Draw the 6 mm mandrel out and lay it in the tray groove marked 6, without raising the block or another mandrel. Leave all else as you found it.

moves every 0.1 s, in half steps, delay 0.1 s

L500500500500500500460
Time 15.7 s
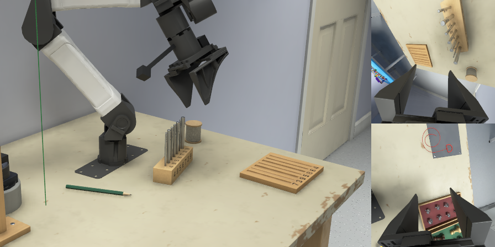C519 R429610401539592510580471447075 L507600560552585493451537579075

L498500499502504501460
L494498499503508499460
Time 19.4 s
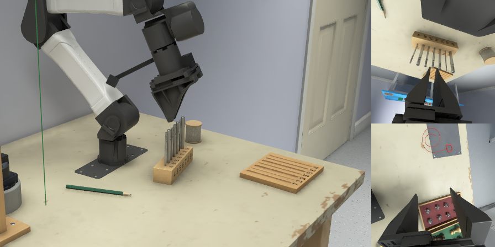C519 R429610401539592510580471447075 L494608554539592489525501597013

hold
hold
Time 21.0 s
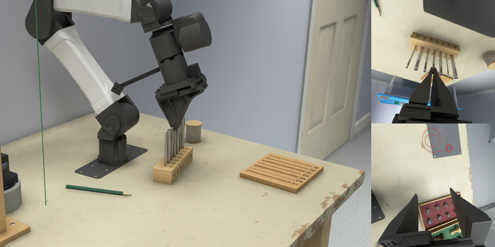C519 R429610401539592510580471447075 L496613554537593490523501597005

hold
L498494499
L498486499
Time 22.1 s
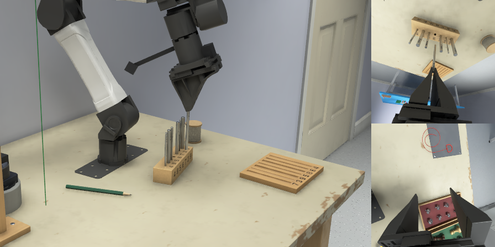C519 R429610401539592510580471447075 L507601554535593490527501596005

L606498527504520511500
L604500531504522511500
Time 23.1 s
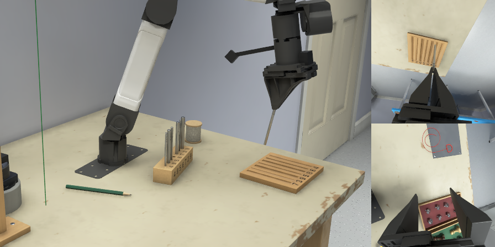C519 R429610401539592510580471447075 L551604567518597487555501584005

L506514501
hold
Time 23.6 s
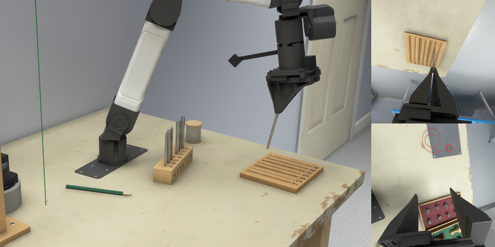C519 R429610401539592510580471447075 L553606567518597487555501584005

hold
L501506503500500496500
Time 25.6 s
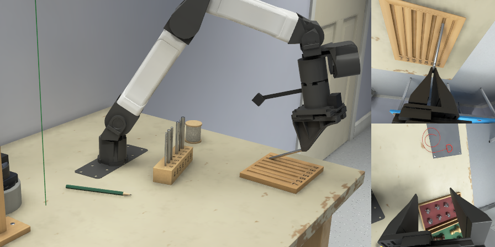C519 R429610401539592510580471447075 L568625557523596487555498583006

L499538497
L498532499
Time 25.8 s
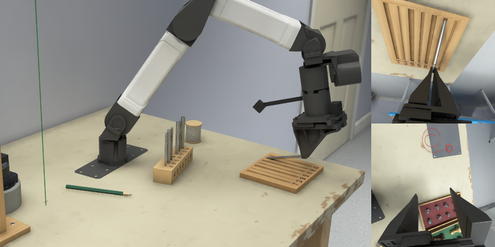C519 R429610401539592510580471447075 L568629557522597487555499583006

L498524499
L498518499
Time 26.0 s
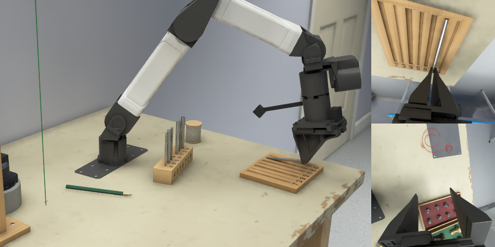C519 R429610401539592510580471447075 L568631557522597487555499583006

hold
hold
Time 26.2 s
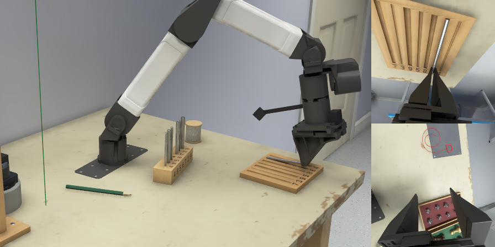C519 R429610401539592510580471447075 L568632557522597487555499583006

hold
L497510501501500503510
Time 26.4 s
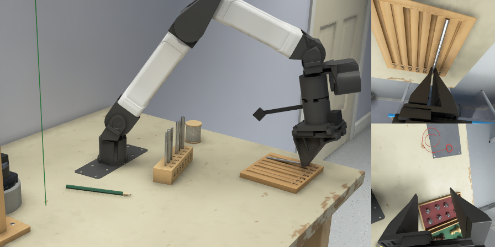C519 R429610401539592510580471447075 L568632557522597487555499583006

L497510501501500503507
hold
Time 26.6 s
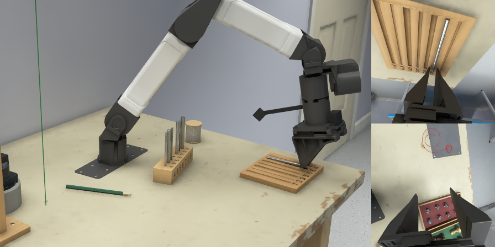C519 R429610401539592510580471447075 L568633557521597487555499583016

L498506499
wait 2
L499504502
L499498502
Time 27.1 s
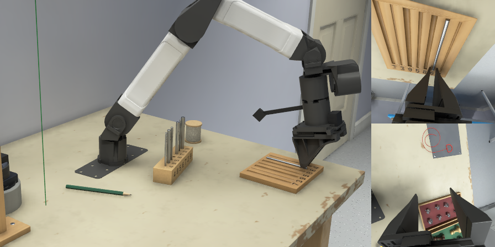C519 R429610401539592510580471447075 L568633557521597487555499583013

L496484500500500500500
L487468505
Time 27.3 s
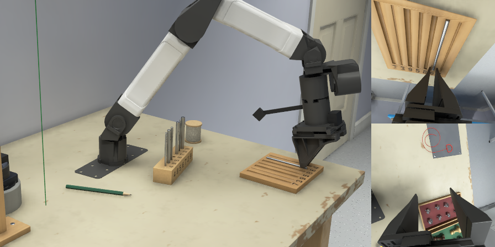C519 R429610401539592510580471447075 L568632557521597487555499583013

L475448513499500497527
L460434522498500495500
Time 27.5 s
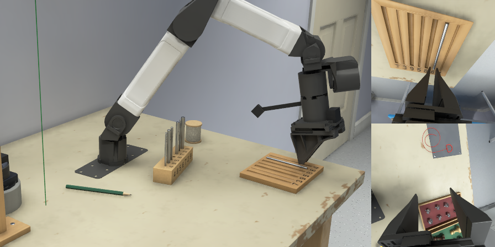C519 R429610401539592510580471447075 L566629558521597487555500583014

L449430528498500495500
L444434528498500495500
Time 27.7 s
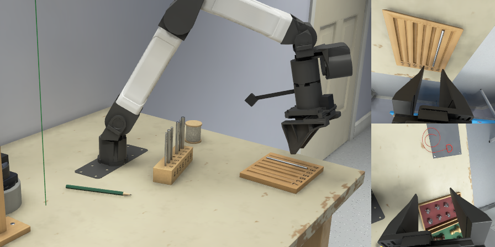C519 R429610401539592510580471447075 L562623560523596486555499584040

L448448523497500497500
L460466515
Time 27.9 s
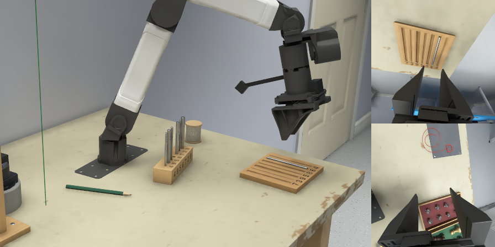C519 R429610401539592510580471447075 L557616563525596486555498584040

L474480508
L486490502498502499500
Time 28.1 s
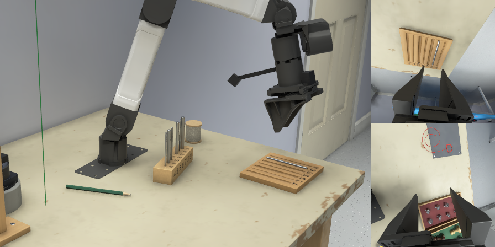C519 R429610401539592510580471447075 L554614564525596485555499584040

hold
hold
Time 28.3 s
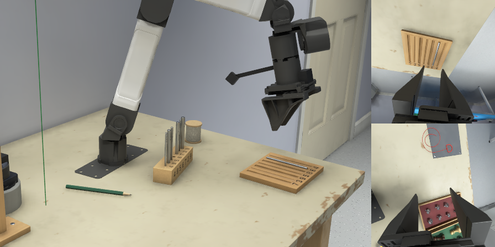C519 R429610401539592510580471447075 L553613564525596485555499583040

hold
L499496502
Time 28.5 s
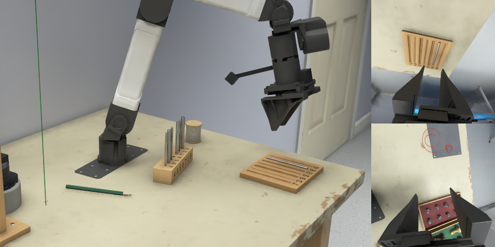C519 R429610401539592510580471447075 L553613564525596485555499583040

hold
hold
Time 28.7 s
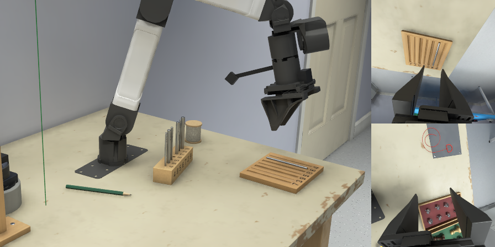C519 R429610401539592510580471447075 L553613565525596485555499583040

hold
hold
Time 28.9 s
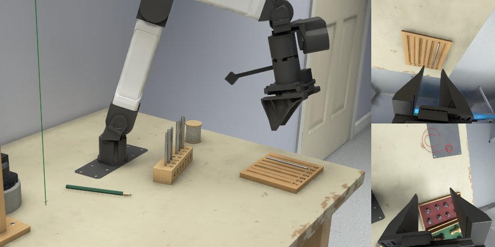C519 R429610401539592510580471447075 L553613565525596485555499583040

hold
hold
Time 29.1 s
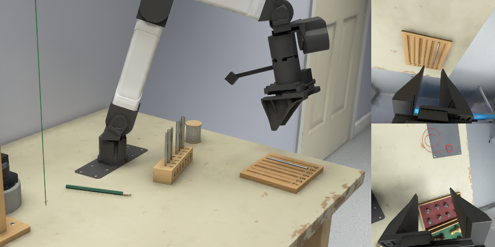C519 R429610401539592510580471447075 L553613565525596485555499583040

done
